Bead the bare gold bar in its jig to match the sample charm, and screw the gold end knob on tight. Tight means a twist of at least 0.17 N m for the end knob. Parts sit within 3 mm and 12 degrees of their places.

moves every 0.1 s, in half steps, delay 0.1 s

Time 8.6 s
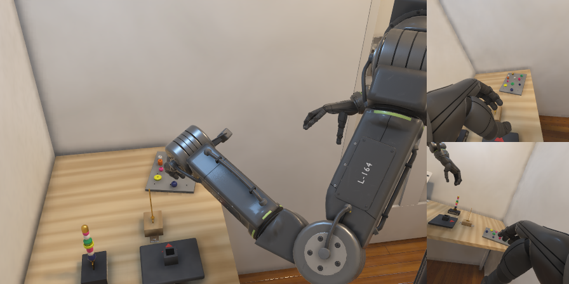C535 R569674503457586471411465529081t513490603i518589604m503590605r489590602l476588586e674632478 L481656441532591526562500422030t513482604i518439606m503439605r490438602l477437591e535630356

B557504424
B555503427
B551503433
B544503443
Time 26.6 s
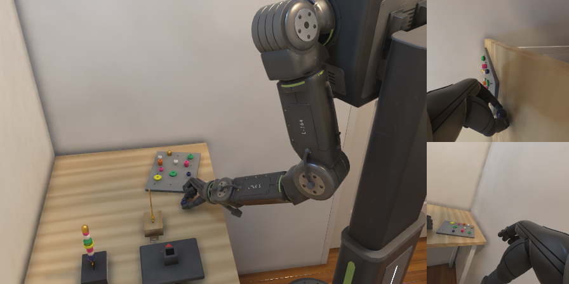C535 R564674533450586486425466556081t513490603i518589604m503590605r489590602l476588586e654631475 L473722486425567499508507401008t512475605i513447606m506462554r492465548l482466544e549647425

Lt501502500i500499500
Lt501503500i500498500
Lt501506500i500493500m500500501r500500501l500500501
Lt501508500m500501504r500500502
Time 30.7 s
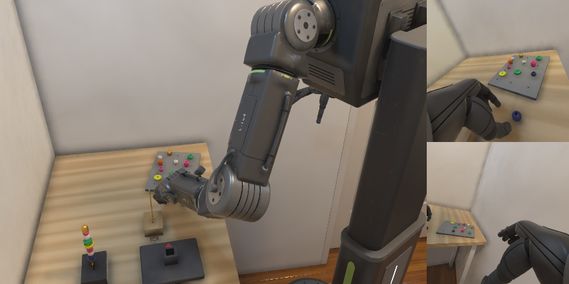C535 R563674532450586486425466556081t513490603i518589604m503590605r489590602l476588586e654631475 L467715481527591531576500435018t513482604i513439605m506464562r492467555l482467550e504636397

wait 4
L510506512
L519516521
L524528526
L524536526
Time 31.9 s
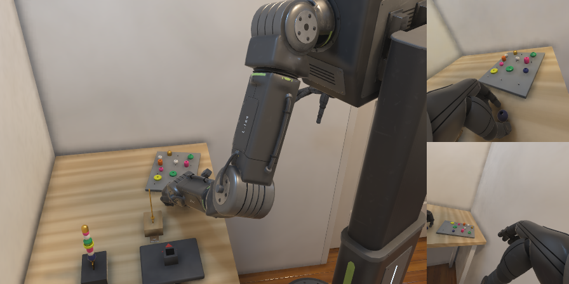C535 R563674532450586486425466556081t513490603i518589604m503590605r489590602l476588586e654631475 L471721485527591531576500435018t513482604i513439605m506464562r492467555l482467550e507640402

hold
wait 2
Lt500496500i500504500
hold
Lt500496500i500504500
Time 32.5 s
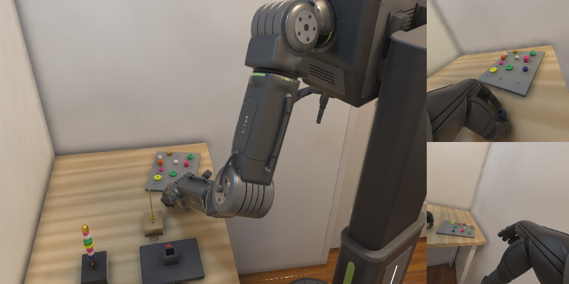C535 R563674532450586486425466556081t513490603i518589604m503590605r489590602l476588586e654631475 L471722485527591531576500435015t513480604i513441605m506464562r492467555l482467550e507641403

Lt500496500i500504500
Lt500496500i500504500
Lt500496500i500504500
Lt500496500i500504500
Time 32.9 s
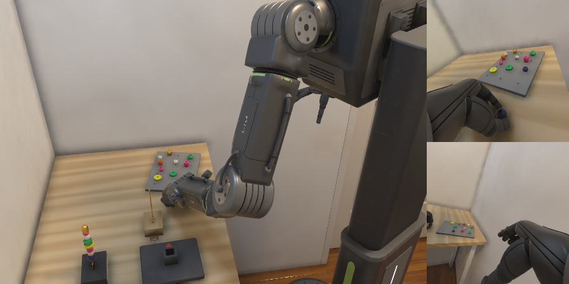C535 R563674532450586486425466556081t513490603i518589604m503590605r489590602l476588586e654631475 L471722485527591531576500435008t513476605i513446605m506464562r492467555l482467550e507641403

Lt500498499i500503499
Lt500493498i501507498m500500498r500500498l501500498
Lm500500497
L500494500t500492498i501507498r500500497
L500486500m500500497l500500498
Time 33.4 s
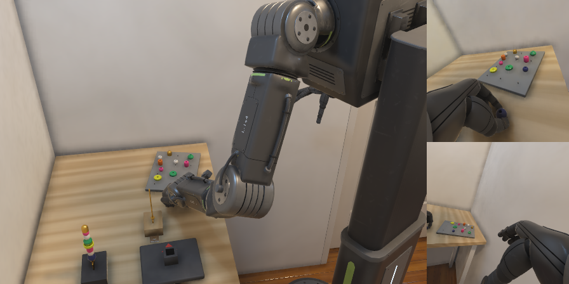C535 R563674532450586486425466556081t513490603i518589604m503590605r489590602l476588586e654631475 L471722485527591531576500435007t513475604i513447605m506464560r492467554l482467548e507641403

L500468500r500500498
L500446498m500500497r500500498l500500498
L497420495
L491396490t501493498m500500497r500499498l500499498
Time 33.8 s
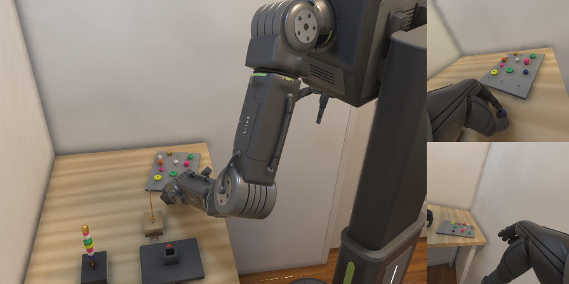C535 R563674532450586486425466556081t513490603i518589604m503590605r489590602l476588586e654631475 L471718485527591531576500435007t512475604i513447605m506463557r492467551l482467546e508640401

L483378481
L474370471
L464372460
L452380449m500499500r500499499l500499499
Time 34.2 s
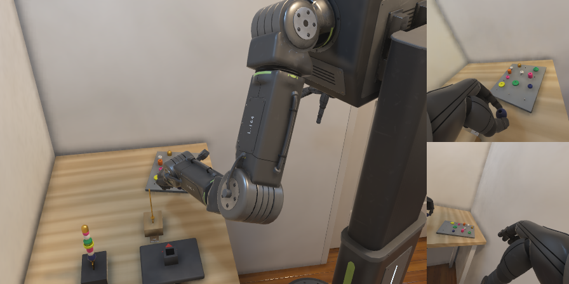C535 R563674532450586486425466556081t513490603i518589604m503590605r489590602l476588586e654631475 L469702483526592531576500435007t513475604i513447605m506463555r492466549l482466544e509636393

L442396435
L430414423
L424440418
L424470420
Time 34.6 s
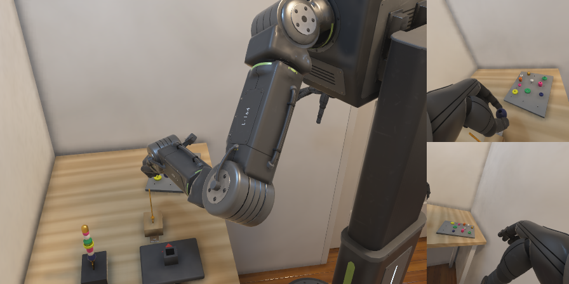C535 R563674532450586486425466556081t513490603i518589604m503590605r489590602l476588586e654631475 L462686475526592531576500435007t513475604i513447605m506463554r492465549l482465544e503624383

L432498432
L448520449
L465524466
L481518481
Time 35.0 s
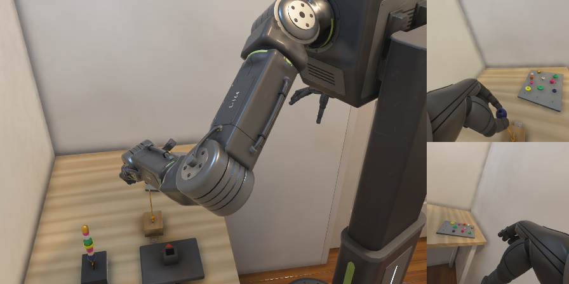C535 R563674532450586486425466556081t513490603i518589604m503590605r489590602l476588586e654631475 L452682463527591531576500434007t513475604i513447605m506463554r492465549l482465544e493611378

hold
hold
hold
hold
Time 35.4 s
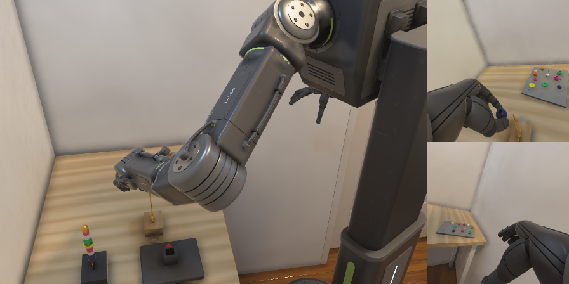C535 R563674532450586486425466556081t513490603i518589604m503590605r489590602l476588586e654631475 L448685460527591531576500435007t513475604i513447605m506463554r492465549l482465544e491609378

L512500512
L523502522
L526504527
L521506522
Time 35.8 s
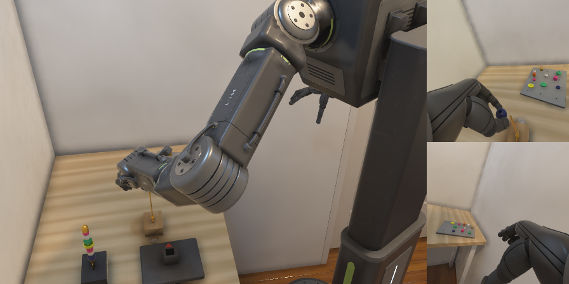C535 R563674532451586486425466556081t513490603i518589604m503590605r489590602l476588586e654631475 L450685461527591531576500435007t513475604i513447605m506463554r492465549l482465544e492610378

L514506514
L507508507
L504510503
L502514500
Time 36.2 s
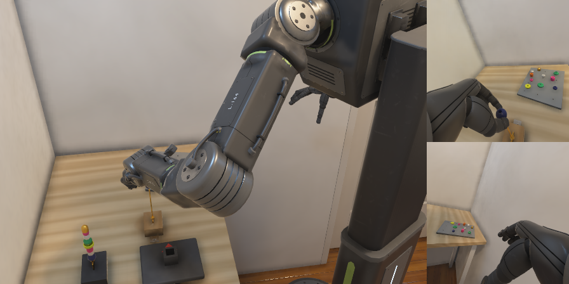C535 R563674532450586486425466556081t513490603i518589604m503590605r489590602l476588586e654631475 L452686463527591531576500435007t513475604i513447605m506463554r492465549l482465544e494614379

L502518500
L502526500
L502540500
L500556502
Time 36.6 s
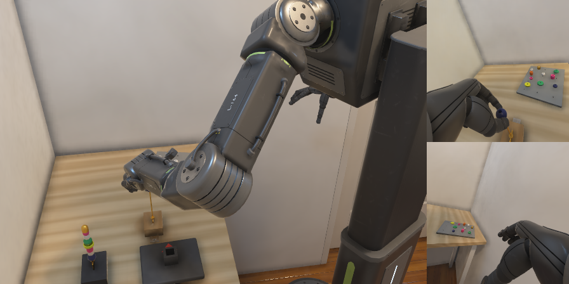C535 R563674532450586486425466556081t513490603i518589604m503590605r489590602l476588586e654631475 L452689463527591531576500435007t513475604i513447605m506463554r492465549l482465544e494615380

L500574500
L500588500
L500588500
L500582500
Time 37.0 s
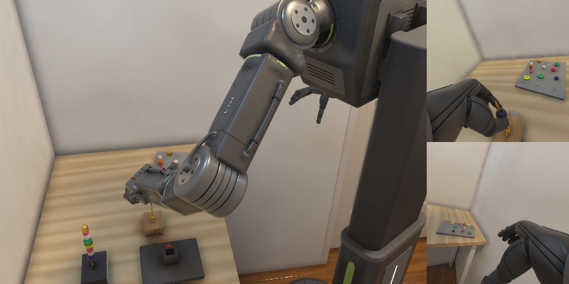C535 R563674532450586486425466556081t513490603i518589604m503590605r489590602l476588586e654631475 L452700464527591531576500434007t513475604i513447605m506463554r492465549l482465544e492618384

L500566500
L502550500
L502530500t502493498
hold
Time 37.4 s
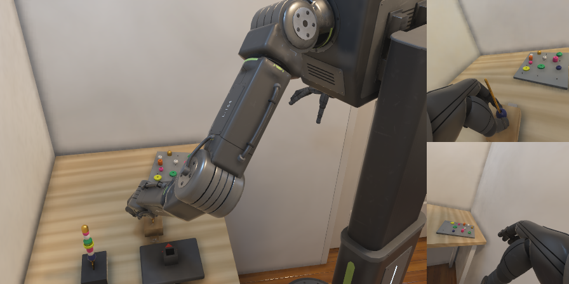C535 R563674532451586486425466556081t513490603i518589604m503590605r489590602l476588586e654631475 L452711464527591531576500435007t513475604i513447605m506463554r492465549l482465544e492624389

hold
hold
hold
hold
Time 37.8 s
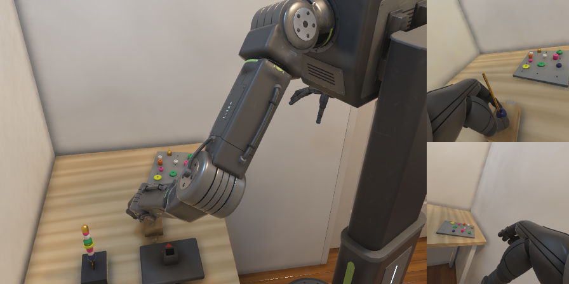C535 R563674532450586486425466556081t513490603i518589604m503590605r489590602l476588586e654631475 L452712464527591531576500435007t514474604i513447605m506463554r492465549l482465544e493625390

L500500500t500497499i500503499
L500502500t499500500i500501500
Lt500501500i500499500
L500500500t500501500i500498500
L500496498t500502500i500498500
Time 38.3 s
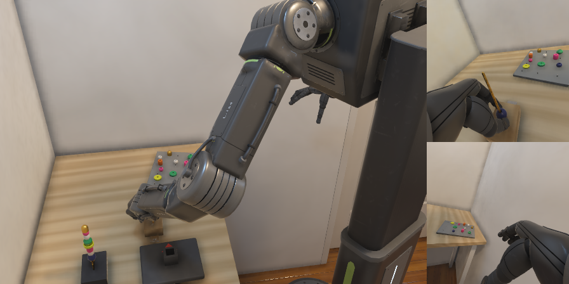C535 R563674532450586486425466556081t513490603i518589604m503590605r489590602l476588586e654631475 L452712464527591531576500435009t513476604i513446605m506463554r492465549l482465544e493625390

L497494495t500503500i500497500
L490488488t500503500i500497500m500500502r500500502l500500501
L481482481t500503500i500497500m500501504r500501504l500502502
L468466470m499500505r500500503l500501502
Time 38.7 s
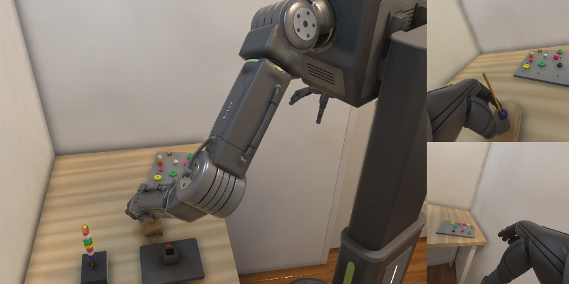C535 R563674532450586486425466556081t513490603i518589604m503590605r489590602l476588586e654631475 L451712463527591531576500435013t513479604i513443605m506463555r492465549l482465544e493625390

L459448465m499500505r500500503l501502503
L452416474500496500500m500501503
L453390492500494500500m500500502l501501502
L467374527500492500500r500500502
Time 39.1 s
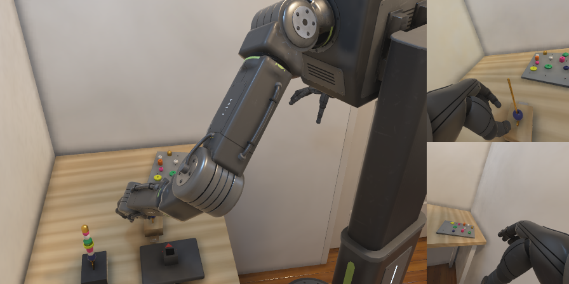C535 R563674532450586486425466556081t513490603i518589604m503590605r489590602l476588586e654631475 L447707459526591531576500435016t513480604i513441605m505463560r492465553l482467547e491620386

L485374562500492498500m500500501l500500501
L510398599500490498500m500500501l500500501
L526428624502488500500r500501501l500500501
L536468636502486502500
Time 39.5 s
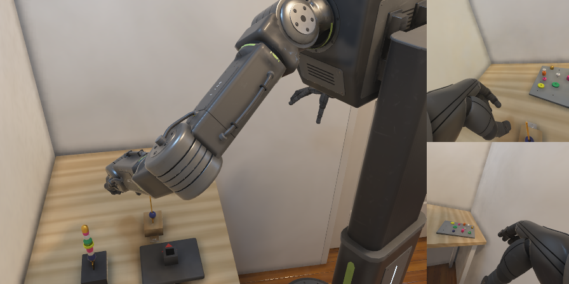C535 R563674532451586486425466556081t513490603i518589604m503590605r489590602l476588586e654631475 L442687464526591531578499438015t513480604i513441605m505464562r492465555l482468549e483608383

L541500641502484502500
L545530641500486502500l500499501
L547550642500486500500
L548564638500488500500
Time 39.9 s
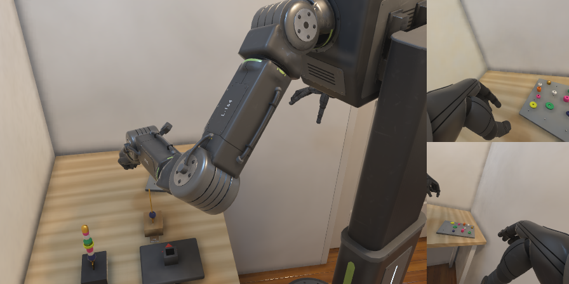C535 R563674532451586486425466556081t513490603i518589604m503590605r489590602l476588586e654631475 L447685484523591533583500444016t513480604i513441605m505464562r492466556l482468549e491627393

L546572636502488500500
L547580632500488502500
L546584627500488502500
L543584621500490502500
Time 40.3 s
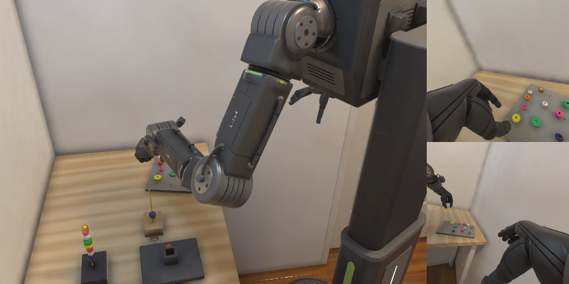C535 R563674533451586486425466556081t513490603i518589604m503590605r489590602l476588586e654631475 L453695505521591535586499450016t513480604i513441605m505464562r492466556l482467550e499642412

L536580610500490500500
L529570590500492500500
L521558570500492500500e520510586
L515540545e509504556
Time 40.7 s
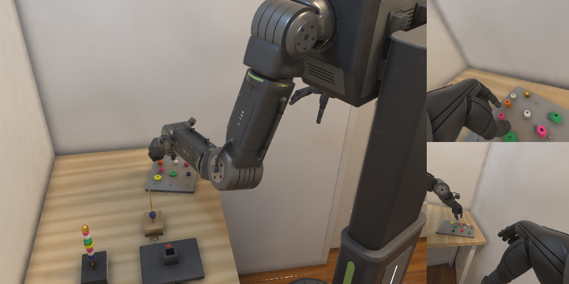C535 R563674533451586486425466556081t513490603i518589604m503590605r489590602l476588586e654631475 L458706521519591536589499454016t513480604i513441605m505464562r492466556l482467550e506649432

hold
hold
hold
hold
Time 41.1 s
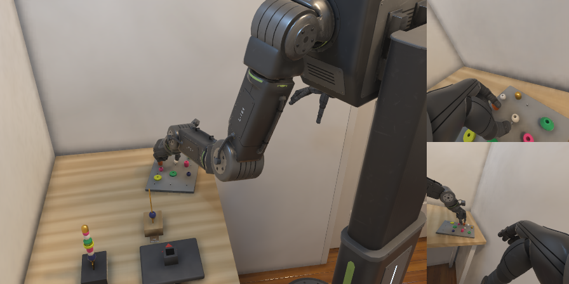C535 R563674533450586486425466556081t513490603i518589604m503590605r489590602l476588586e654631475 L460712529518591536590499456016t513480604i513441605m505464562r492466556l482467550e507649439

hold
hold
hold
L501500496
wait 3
